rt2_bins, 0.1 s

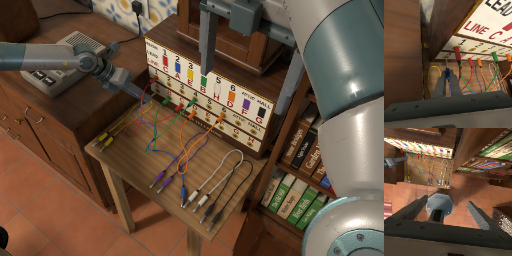R 529 -60 550, 0 0 -100, 6 -100 0, 128. L 694 379 70, 48 -42 -77, 5 -87 50, 12. Base. Camera 183 -230 917, 48 37 -79, 64 -77 3

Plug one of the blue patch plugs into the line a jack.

0 128 128 128 128 128 128 0 131 128 128 128 128 128 255 128 128 128
